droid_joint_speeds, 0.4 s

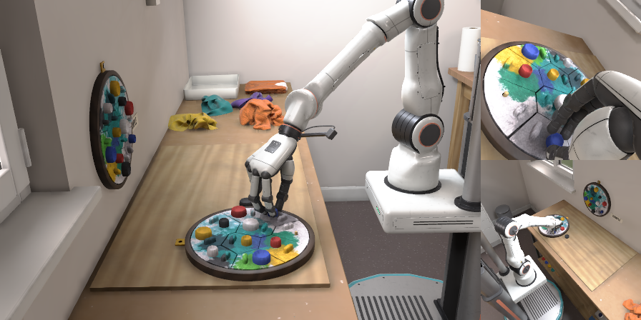R joints -19 -1 131 43 23 -72, 500 234 59, 2 3 -100, 74 67 4, 16, tips 20 46 176, 35 82 178, 8 86 178, -14 61 80, -31 60 72. Torso joints 406. Base. Camera 521 1427 679, 5 -93 -37, -100 -4 -4

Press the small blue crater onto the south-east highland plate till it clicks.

[0.02, -0.06, -0.04, -0.22, 0.08, 0.19, 0.77, 0.002, -0.025, 0.001, -0.002, 0.030, 0.000, 0.000, 0.026, -0.002, 0.001, -0.001, 0.005, 0.001, -0.006, 0.008, 0.000, 0.000, 0.000, 0.000]
